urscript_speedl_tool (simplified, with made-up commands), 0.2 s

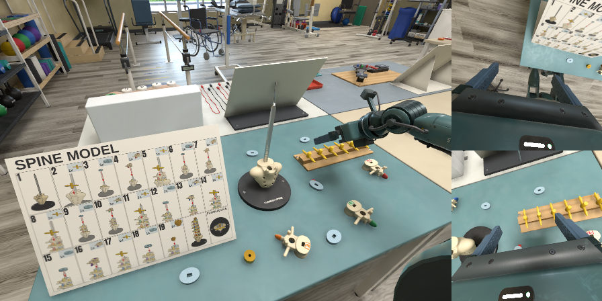R 338 374 545, -23 71 66, 94 0 33, 110. L -387 146 136, 0 100 0, 95 0 31, 110. Base. Head -18 38. Camera 525, 0 62 79, 100 0 0

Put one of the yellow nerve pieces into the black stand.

right: speedl(in_tool([0.000, 0.000, 0.000, 0.00, 0.00, 0.00]), a=5)
right: rq_move(0)
left: speedl(in_tool([0.000, 0.000, 0.000, 0.00, 0.00, 0.00]), a=5)
left: rq_move(0)
set_base([0.138, 0.019, 0.10])
set_head([0.00, 0.00])
